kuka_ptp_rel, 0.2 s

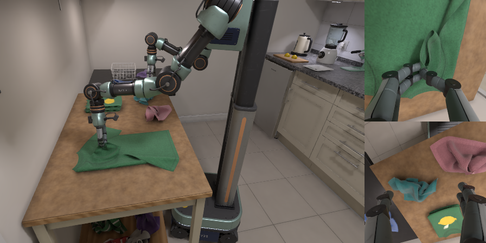R joints 5 6 110 6 -115 -88, 429 -261 180, 0 0 -100, 0 100 0, 126, tips 0 -75 146, 12 74 147, -12 74 147. L joints 27 2 55 -14 -88 -70, 530 319 52, -10 27 -96, -33 90 29, 0, tips 0 -3 141, 12 -13 146, -12 -13 145. Torso joints 852. Base. Camera 135 1052 632, 5 -86 -50, -99 -9 5

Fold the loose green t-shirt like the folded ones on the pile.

R: PTP_REL {A1 -0.03, A2 0.00, A3 0.06, A4 0.00, A5 -0.01, A6 0.01}
L: PTP_REL {A1 1.76, A2 -0.62, A3 -5.70, A4 -1.28, A5 3.39, A6 1.85}
